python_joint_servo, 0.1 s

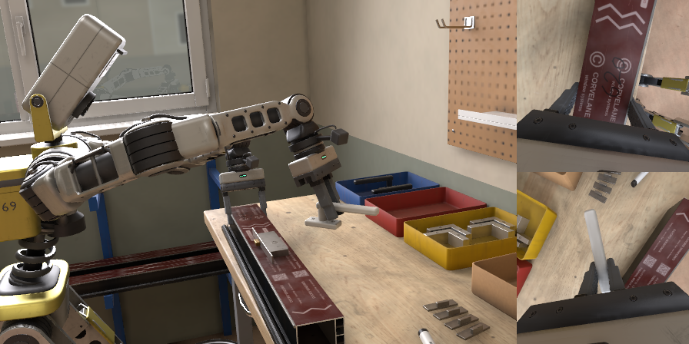R joints 118 44 -115 69 -90 85 70, 580 -387 148, 25 -27 -93, -74 -67 0, 18. L joints 76 10 -65 79 -99 91 -27, 478 -49 44, -1 -33 -94, -100 4 0, 78. Torso joints 367. Camera 216 -1276 476, 23 94 -24, 96 -25 -7
right.servo_j([2.063, 0.774, -2.003, 1.212, -1.577, 1.484, 1.214])
right.gripper.move(0.018)
left.servo_j([1.323, 0.178, -1.140, 1.385, -1.735, 1.590, -0.478])
left.gripper.move(0.078)
torso.move(0.367)

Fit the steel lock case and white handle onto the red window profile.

right.servo_j([2.092, 0.776, -2.011, 1.313, -1.574, 1.563, 1.459])
right.gripper.move(0.000)
left.servo_j([1.324, 0.177, -1.140, 1.383, -1.733, 1.591, -0.479])
left.gripper.move(0.068)
